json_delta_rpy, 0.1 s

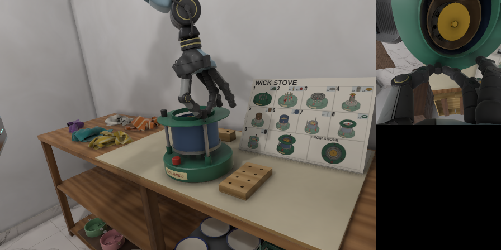R 697 -70 249, 3 -10 -99, 100 8 2, 15, tips 0 -21 175, 30 95 176, 0 17 176, -30 95 177. Camera 294 -673 419, 47 83 -28, 85 -52 -12

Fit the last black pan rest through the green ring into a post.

{"arm": {"position": {"x": 0.3, "y": -0.3, "z": -3.6}, "grip": 0.00}}
